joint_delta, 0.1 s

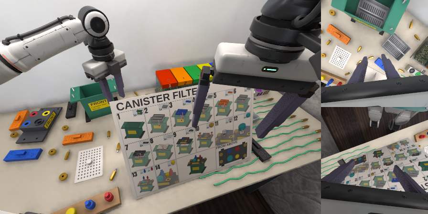R joints 113 31 -85 110 -65 98 -97, 361 -91 273, 0 0 -100, 0 100 0, 128. L joints 85 46 -74 89 86 -103 -69, 508 266 164, 0 1 -100, 93 -37 0, 46. Torso joints 396. Base. Head 12 45. Camera 149 17 517, 69 14 -71, 20 -98 0

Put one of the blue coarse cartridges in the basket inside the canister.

L483482493518490516444500 B500500500
